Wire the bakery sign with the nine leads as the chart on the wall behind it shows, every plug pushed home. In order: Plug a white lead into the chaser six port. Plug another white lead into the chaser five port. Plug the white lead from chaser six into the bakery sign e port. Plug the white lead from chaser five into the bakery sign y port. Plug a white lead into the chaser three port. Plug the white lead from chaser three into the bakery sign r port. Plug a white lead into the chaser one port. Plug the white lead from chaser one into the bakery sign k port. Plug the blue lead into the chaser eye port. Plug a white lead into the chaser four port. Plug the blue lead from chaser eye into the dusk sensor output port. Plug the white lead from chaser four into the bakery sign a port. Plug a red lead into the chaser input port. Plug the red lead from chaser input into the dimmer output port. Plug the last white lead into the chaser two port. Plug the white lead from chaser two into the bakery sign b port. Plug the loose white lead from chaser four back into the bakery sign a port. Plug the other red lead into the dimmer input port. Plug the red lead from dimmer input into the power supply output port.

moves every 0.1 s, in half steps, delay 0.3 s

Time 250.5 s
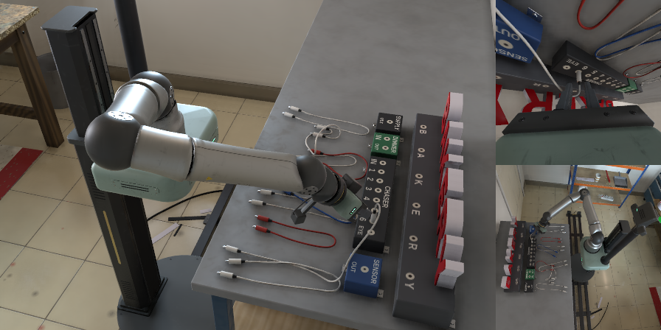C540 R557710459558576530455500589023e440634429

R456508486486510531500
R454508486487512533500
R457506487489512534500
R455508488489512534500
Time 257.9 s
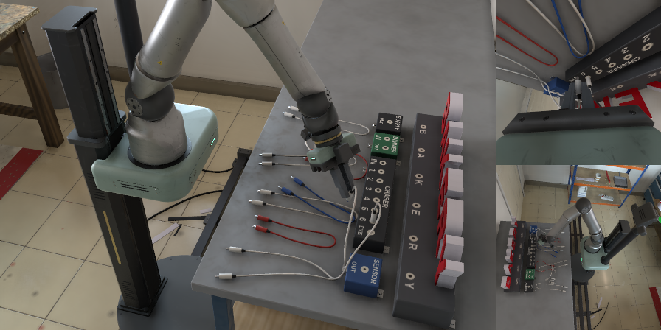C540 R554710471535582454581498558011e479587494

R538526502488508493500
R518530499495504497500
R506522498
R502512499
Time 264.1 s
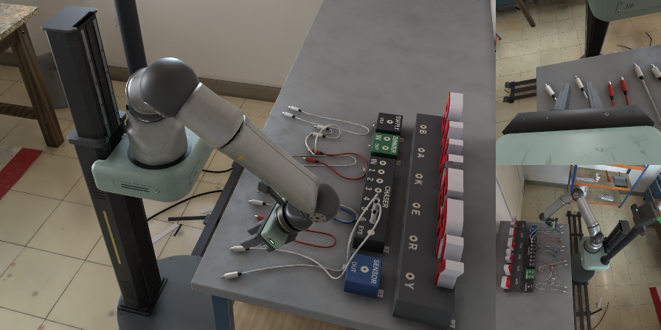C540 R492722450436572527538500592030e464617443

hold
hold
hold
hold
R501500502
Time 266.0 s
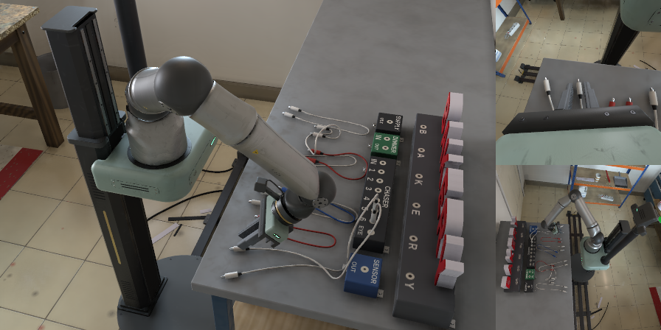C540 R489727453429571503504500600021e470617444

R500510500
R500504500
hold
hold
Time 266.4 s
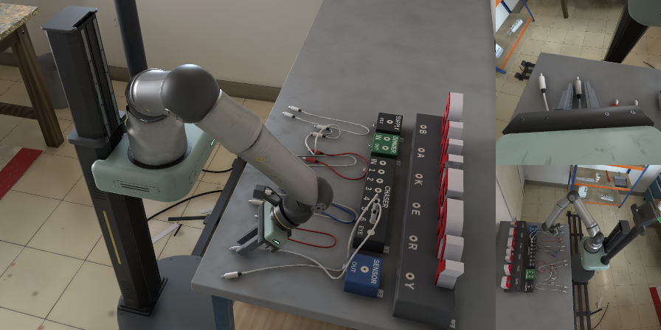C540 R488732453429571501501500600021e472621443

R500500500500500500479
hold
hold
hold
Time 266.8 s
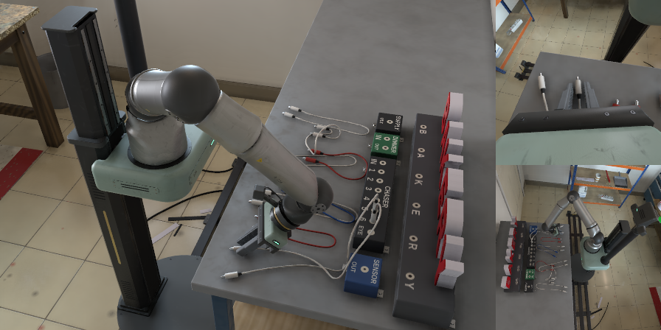C540 R488732453429571501501500600020e473621443

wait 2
R504480501499504496500
R511456503499508490500e470462511
R523438508499512482500e456446519
R535432513499518475500e451440526
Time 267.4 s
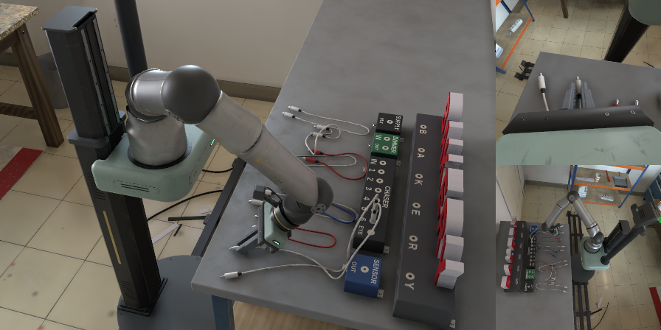C540 R488732453429571501501500600010e473621443

R549440519498522471500
R557452523496522472500
R561458524496522470500
R564460525494522471500
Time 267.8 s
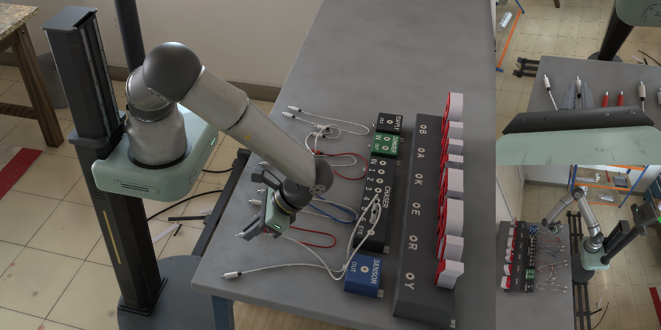C540 R493720454439579506510500599010e464610447

R563460524494522471500
R563460524492522471500e478468531
R560458522490522472500
R562458522490522472500
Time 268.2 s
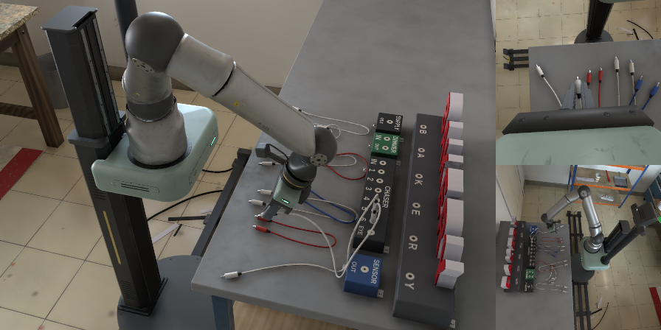C540 R506710460460591511527500596010e459601455

R563458524487522470500
R562460522485522471500
R562458520486522473500
R562456520485522475500e500472550
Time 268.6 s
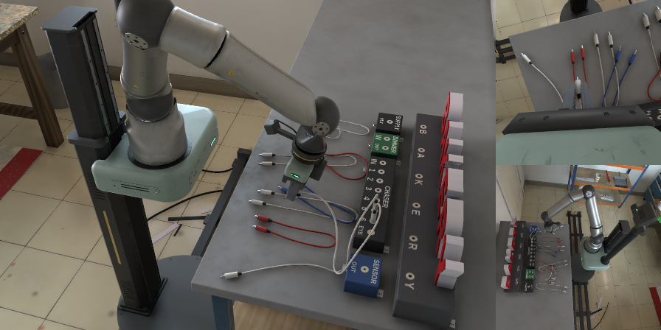C540 R520701465482598509543500590010e455593463

R560456520483520476500
R562458520482520474500
R563460517481522476500
R567464514479522477500
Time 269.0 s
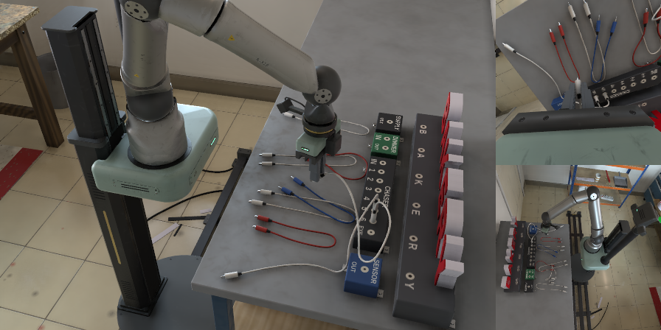C540 R534692469503600499557499582010e455586474

R574472510479522477500
R579480506477520479500
R586488502477520479500e559514510
R592496501476522480500e572524504
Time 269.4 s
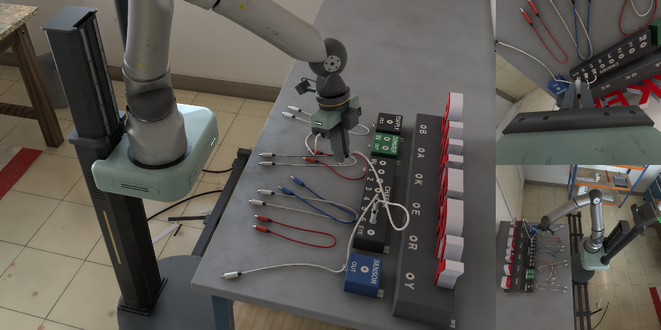C540 R548683473520596482570499572010e458581486

R595502498474522481500e585534505
R595508498474522482500
R589518497475520484500
R580530496476518488500
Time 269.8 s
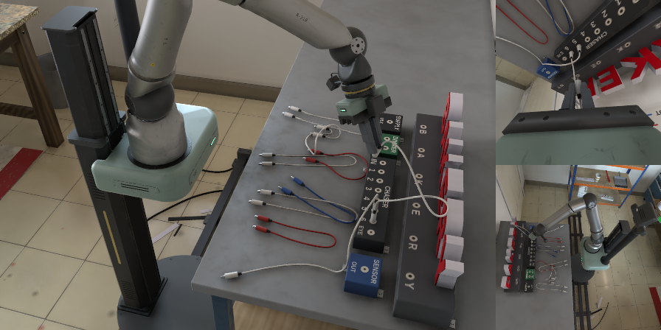C540 R564680474529589465579499561010e471584490

R557544494483512492500
R531558493490506495500
R513566494495504497500
R507568496498502499500e535534492
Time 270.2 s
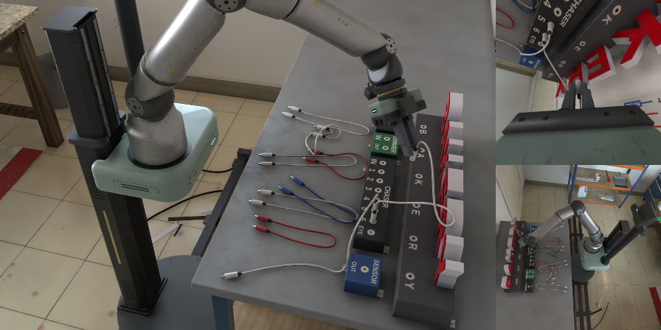C540 R586684474531576443588499547010e490594492

R503568495e532534489
R501566496e529534494
R502558499498500501500e526532497
R502546499
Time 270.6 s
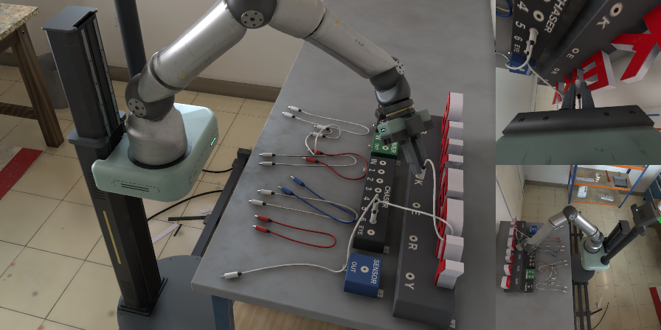C540 R591697473531572438590498543010e500603492

R501528498
R501514498
hold
R500502500
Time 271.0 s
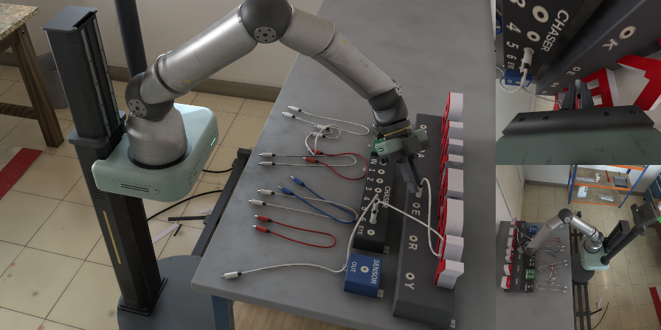C540 R591710472531571437590499543010e506609491

hold
hold
R498504501
R498510501498500501500
R500514500
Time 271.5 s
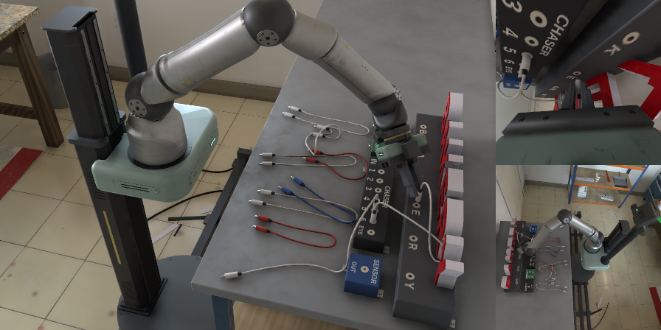C540 R591712472531571437590499543010e507611491

R500516500
R500516500
R501520502
R501522502
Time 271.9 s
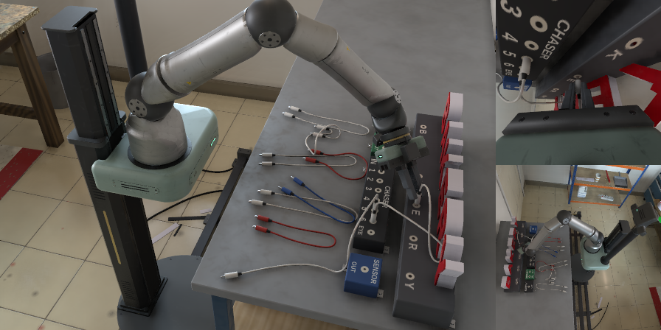C540 R591714472531571437590499543010e508612491

R500522500
hold
hold
R500506500
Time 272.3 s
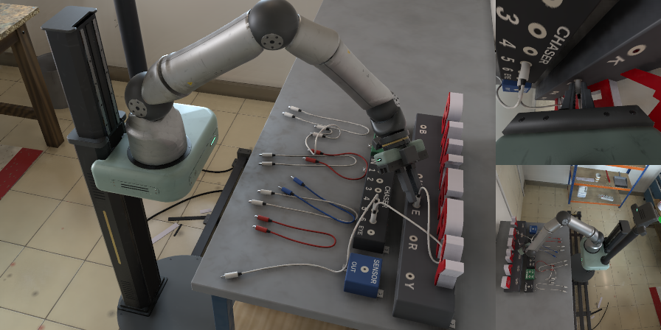C540 R591716472531570436590500543010e509613492

R500500500
R500498500
hold
hold
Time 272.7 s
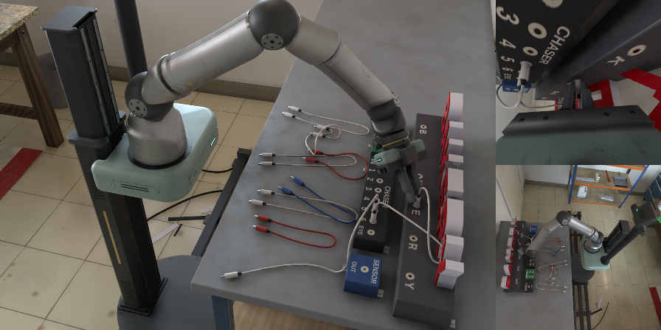C540 R591716472531570436590500543010e509613492

R501498502500500500515
R501498502500500500513
hold
hold
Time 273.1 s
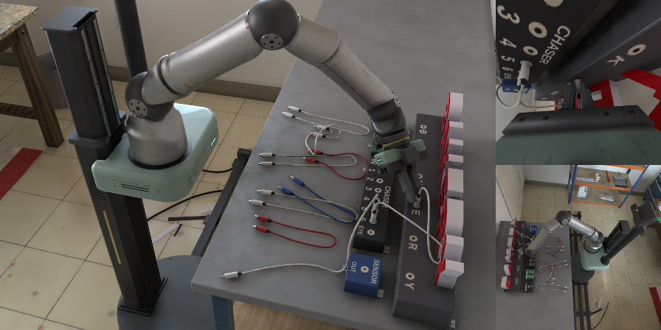C540 R591716472531571437590500543010e509613492

R497492503
R493474512
R489452526504496501500
R482436540510490505500
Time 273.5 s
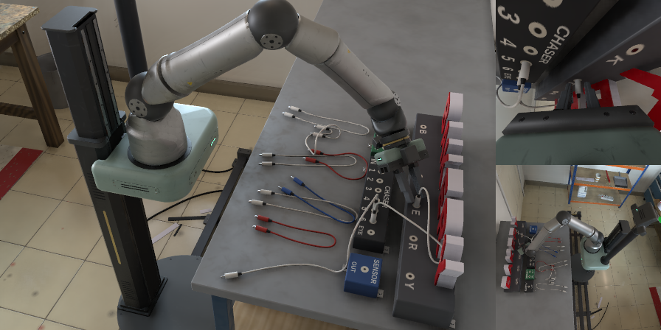C540 R591716472531571437590500543023e509613492

R475432543515486508500
R467442537520482513500e438448480
R459460518523478514507e436458466
R452484493523476516500
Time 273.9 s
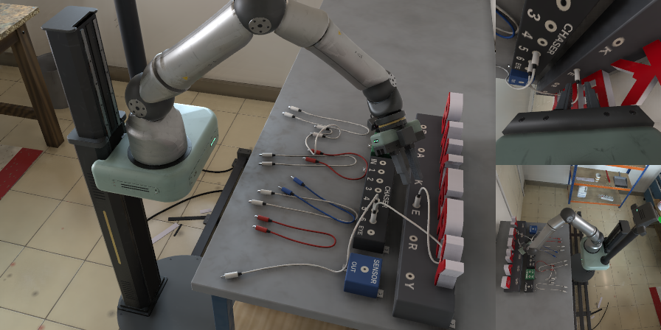C540 R588704479532575442588499548023e503605493

R446502480523476516500
R445506474522478519500
R445506474520478519500
R445506476520476519500
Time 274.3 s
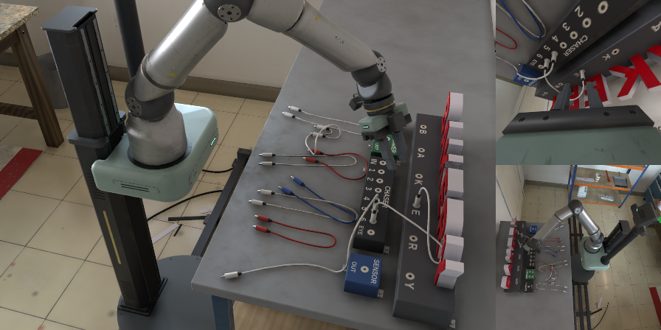C540 R579697481532586461579499562030e490596487

R445506474521476521500
R444506472519478522500e461516436
R444506472517478522500
R442506473517476524500
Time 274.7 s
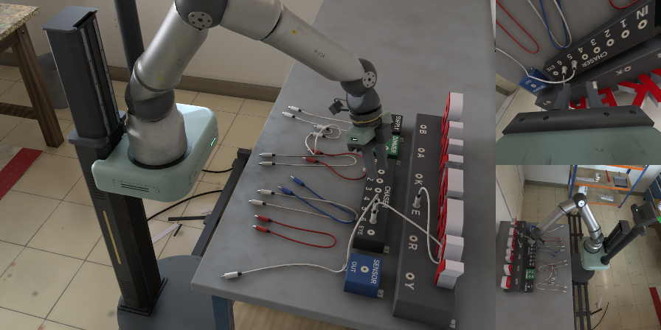C540 R566698476524595479567499575030e478593477

R442504473515476525500
R442504471514478525500
R442504473512478526500
R442502471512476526500e482522466
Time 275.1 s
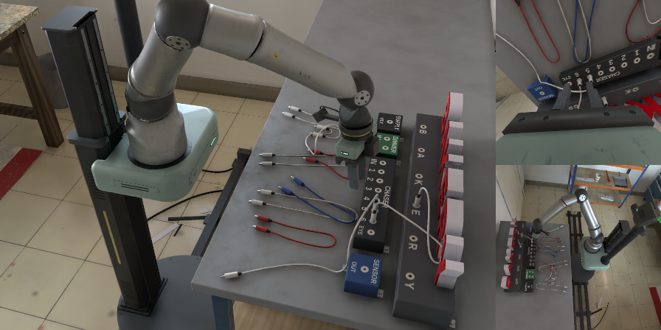C540 R554699470509599495553499585030e470597465

R440502472512476526500e485522469
R439502470510478526500e491518476
R442502471508478527500e494516481
R441504469506478527500e497516484
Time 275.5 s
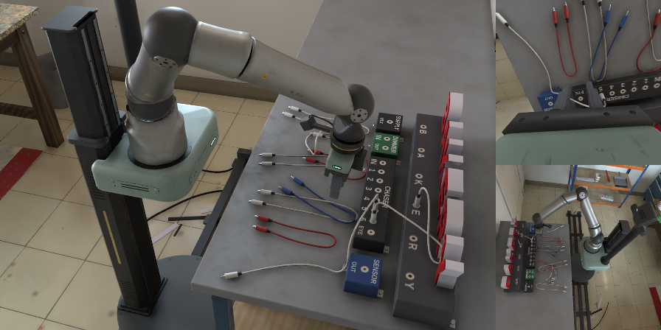C540 R541700463491599504537499593030e466601457

R441508467506476527500e500516485
R438514466504476528500e500516485
R433524463501478527500e502518485
R431532462501478527500e503520482
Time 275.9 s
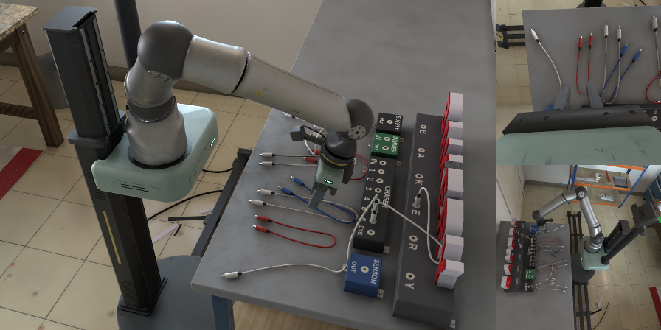C540 R528700457470595507520499598030e464605452

R430540458499476527500e507524479
R427552456499476527500
R427556456498478528500
R430556458497478526500
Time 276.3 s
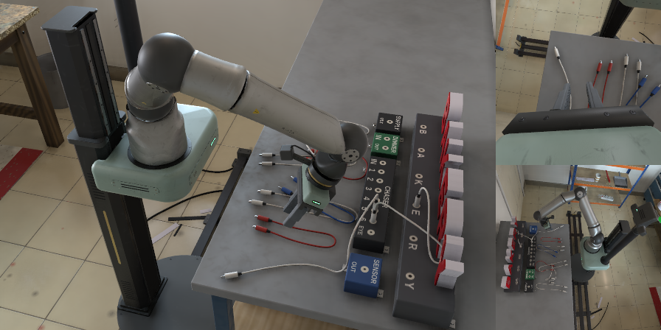C540 R513706448451587501502500600030e464609449

R442546465498482521500
R457534473496486516500
R475520484496492509500e501518489
R488510493499496504500e498512492
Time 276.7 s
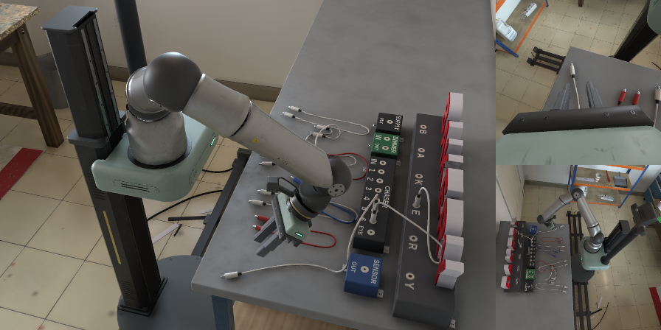C540 R497718439435575491486500599030e466615444

R494504495
hold
hold
R487510498498500501491
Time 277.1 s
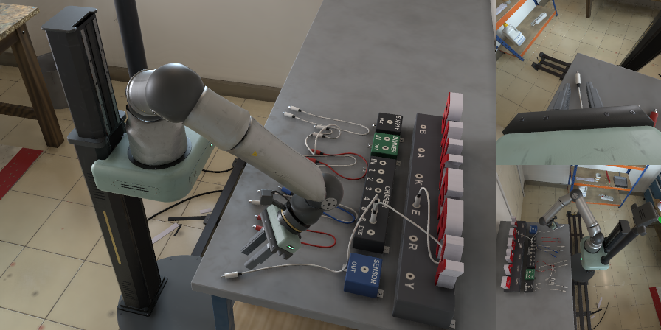C540 R492722436431571486480500598030e466619442

R473522493
R464530492
R464532492
R476530495
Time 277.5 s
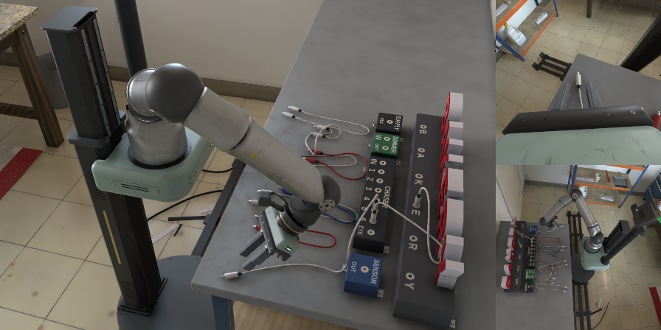C540 R490724435431571486480500598021e466619442

R489526497
R496516499
R498508499
R500504500
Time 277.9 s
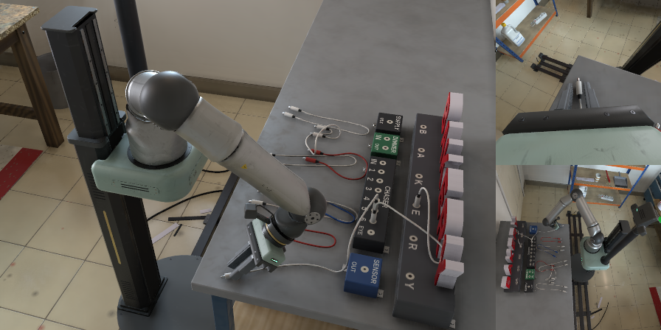C540 R484730434431571486480500598021e464621439

R500502500
hold
R500500500500500500479
hold
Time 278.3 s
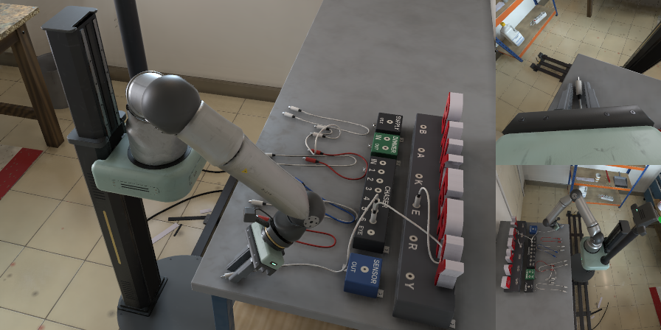C540 R483732433431571486480500598021e465623439

hold
hold
hold
hold
R506482500502500493500e482486501
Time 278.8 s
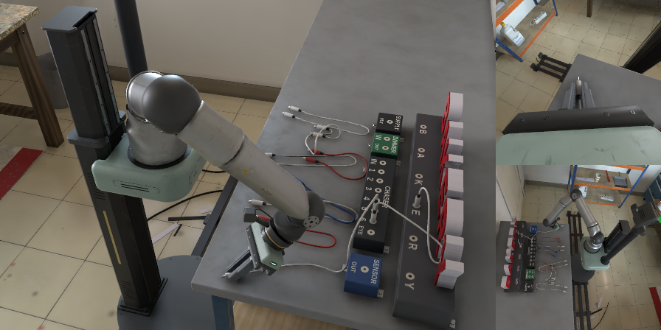C540 R483732433431571486480500598011e465623439

R515462500504500486500e467468509
R527452501504502478500e459456516
R541454499506504471500
R552466493507504465500
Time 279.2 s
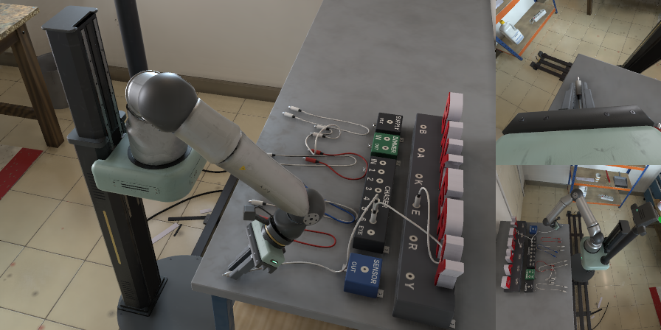C540 R485730433433573486480500598011e463622439

R558480492506504463500
R562486491507504465500e466492499
R562486491505504465500e467498495
R562488491504504463500
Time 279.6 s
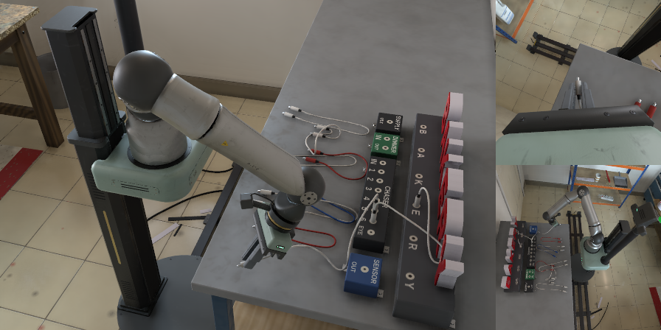C540 R494721433451587491482500598011e454613442

R562486491506504463500
R564484490506504463500
R564484490504504463500e468508490
R562484491504502463500e469512488
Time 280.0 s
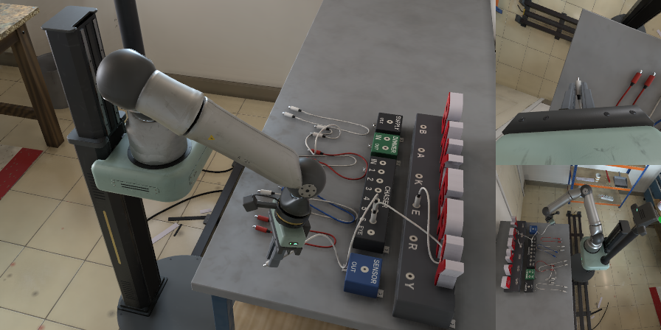C540 R508718431476597496485501599011e447612442

R561484489504504463500e470512490
R561482489504504463500e474516489
R562480491502504464500e475520486
R564482490502504464500e479522485
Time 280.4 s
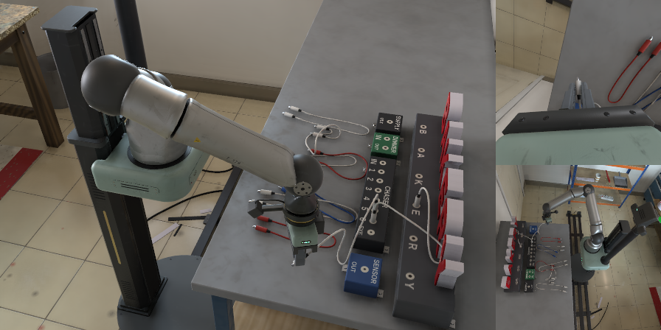C540 R522715429503600500488500599011e441613440

R568484489504504462500
R574488489503504462500
R582492487502504464500
R594500487502504464500
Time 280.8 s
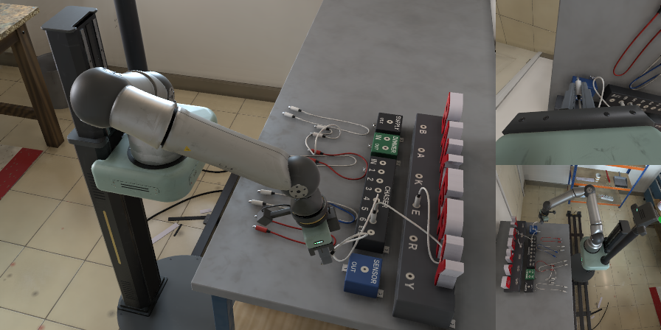C540 R536710426530595502491501600011e436617437

R601506488502504464500e535550475
R603508489500504465500e541552478
R597508489501504468500e547544484
R574510491500502477500e541534490
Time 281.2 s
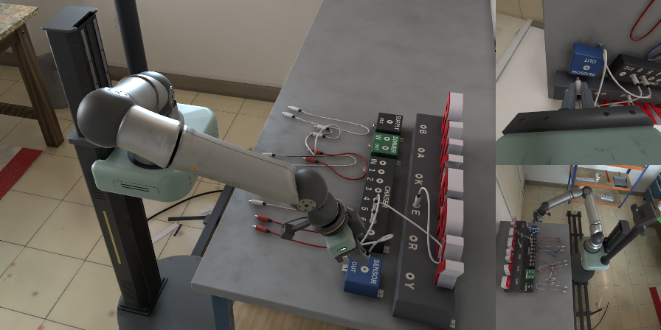C540 R552709424552585502494501600011e438625433

R550510492500502485500
R527506494500502492500
R512504497
R504502499
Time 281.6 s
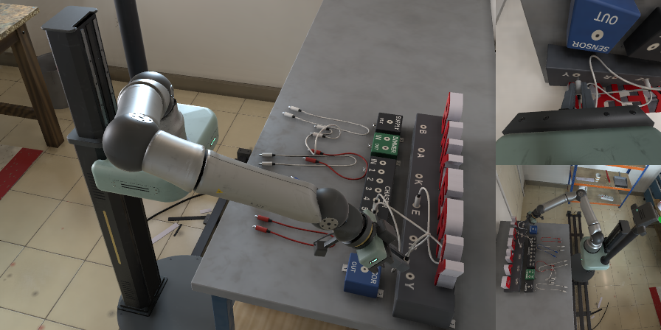C540 R574711421571571502497501600011e448635429

hold
hold
hold
R498506501501500498500
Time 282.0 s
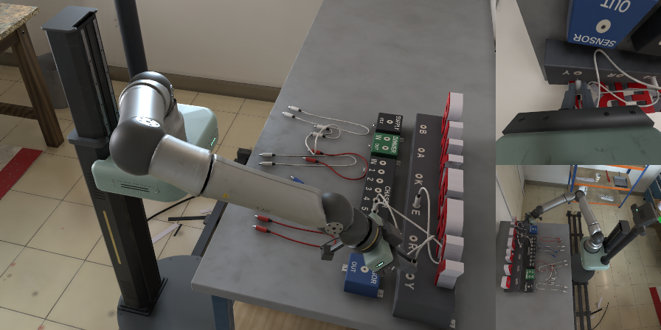C540 R576712421573569501497501600011e450637429

R498512501
R498514499
R500514500
R500516500
R500520500
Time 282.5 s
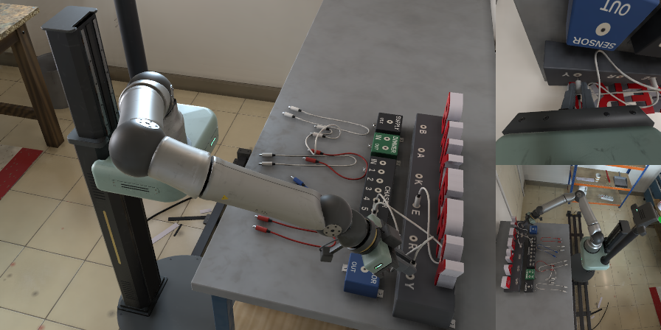C540 R576713421573568502498500600011e450638428

R500520500
R500520500
R500518500
R500512500
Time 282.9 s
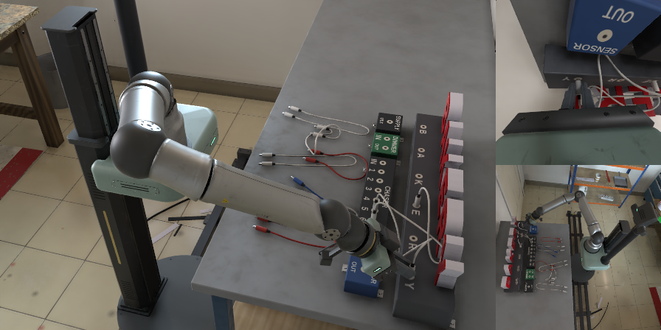C540 R576715421574567501497501600011e451639428

R500506500
R500498500
hold
R500496500
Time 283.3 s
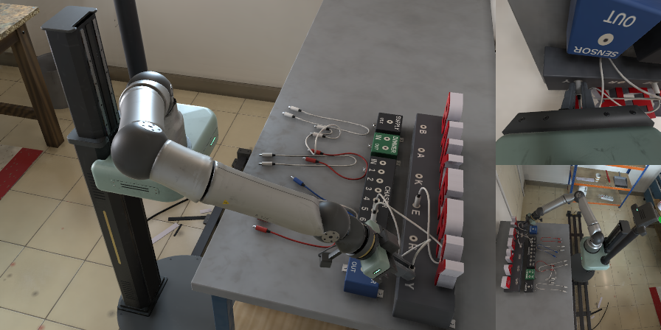C540 R576716421574567501497501600011e451639428

hold
hold
R500496500499500498514
R500496500499500498512
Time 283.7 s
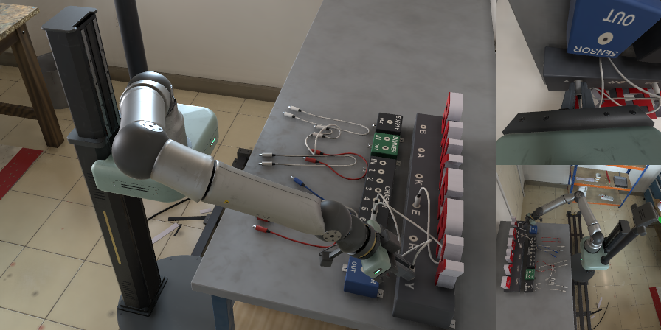C540 R576716421573568502497500600011e451639428

hold
hold
R494492500
R484476501
R471456500500500506500
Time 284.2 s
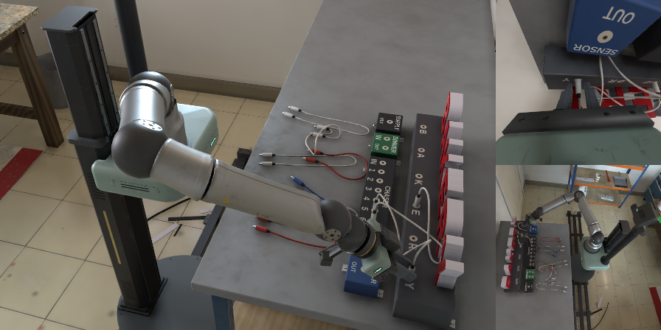C540 R576716421574568501497501600023e451638428

R454438499501502512500
R447434511501504518500e463440523
R449442531500506527500e483422536
R465462558501508533507e516416547
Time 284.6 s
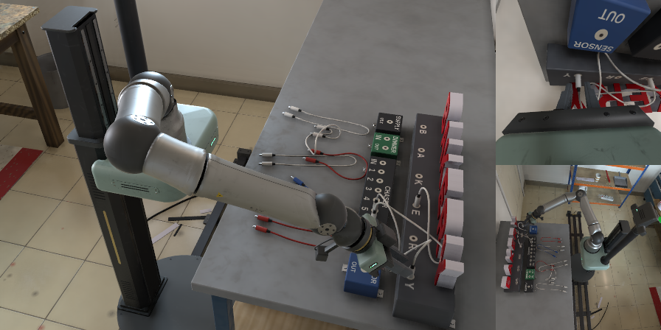C540 R572711421572569501498501600023e447635429

R483488584501508533500e545422554
R493504600502508535500e562434555
R494506604502508535500e567448552
R494506604504508534500e566462548
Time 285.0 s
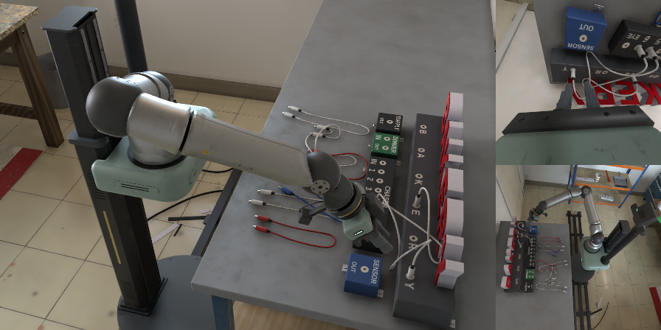C540 R562698427559581498502500600023e444619437

R494506602504510534500e567474543
R496504603504510534500e566484541
R494504602504508534500e567492537
R494504602506508534500e568500534
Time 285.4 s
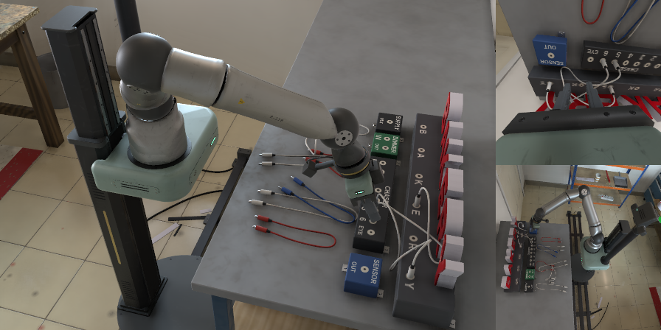C540 R560699449536593497509500600030e457607448

R494502604505508532500e568506534
R494502604507508531500e570514532
R494502604507508533500e571520531
R494502604507508533500e572526533
